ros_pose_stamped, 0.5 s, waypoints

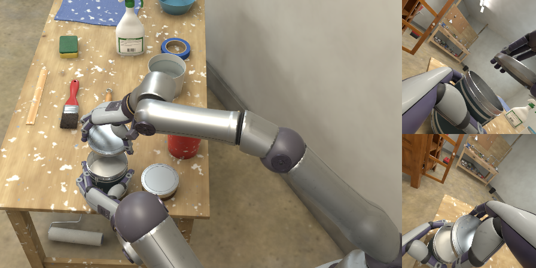R 658 137 217, 1 0 -100, 85 52 1, 105, tips 17 -8 136, 28 114 136, 6 114 138, -17 112 135. L 656 148 100, 74 -66 -16, -67 -74 -2, 106, tips 17 11 136, 29 -117 137, 6 -107 138, -17 -109 135. Camera 27 470 1108, 44 -47 -76, -63 -77 11
right_pose: {position: {x: 0.6578, y: 0.1373, z: 0.2170}, orientation: {x: 0.487, y: 0.873, z: 0.003, w: 0.003}}
right_gripper: {position: 0.1053}
right_thumb: {thumb_x: 0.0166, thumb_y: -0.0076, thumb_z: 0.1361}
right_index: {index_x: 0.0283, index_y: 0.1140, index_z: 0.1361}
right_middle: {middle_x: 0.0055, middle_y: 0.1144, middle_z: 0.1379}
right_ring: {ring_x: -0.0172, ring_y: 0.1118, ring_z: 0.1346}
left_pose: {position: {x: 0.6563, y: 0.1476, z: 0.1001}, orientation: {x: 0.707, y: -0.279, z: 0.610, w: 0.224}}
left_gripper: {position: 0.1056}
left_thumb: {thumb_x: 0.0172, thumb_y: 0.0109, thumb_z: 0.1360}
left_index: {index_x: 0.0286, index_y: -0.1167, index_z: 0.1366}
left_middle: {middle_x: 0.0055, middle_y: -0.1068, middle_z: 0.1384}
left_ring: {ring_x: -0.0170, ring_y: -0.1089, ring_z: 0.1346}

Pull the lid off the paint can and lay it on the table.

right_pose: {position: {x: 0.7050, y: 0.0479, z: 0.1780}, orientation: {x: 0.445, y: 0.896, z: 0.002, w: 0.004}}
right_gripper: {position: 0.0913}
right_thumb: {thumb_x: 0.0151, thumb_y: 0.0213, thumb_z: 0.1381}
right_index: {index_x: 0.0283, index_y: 0.0998, index_z: 0.1391}
right_middle: {middle_x: 0.0055, middle_y: 0.0969, middle_z: 0.1384}
right_ring: {ring_x: -0.0174, ring_y: 0.1080, ring_z: 0.1352}
left_pose: {position: {x: 0.6562, y: 0.1477, z: 0.1014}, orientation: {x: 0.708, y: -0.279, z: 0.610, w: 0.224}}
left_gripper: {position: 0.0904}
left_thumb: {thumb_x: 0.0219, thumb_y: -0.0302, thumb_z: 0.1399}
left_index: {index_x: 0.0276, index_y: -0.0968, index_z: 0.1416}
left_middle: {middle_x: 0.0055, middle_y: -0.0881, middle_z: 0.1362}
left_ring: {ring_x: -0.0190, ring_y: -0.1060, ring_z: 0.1348}
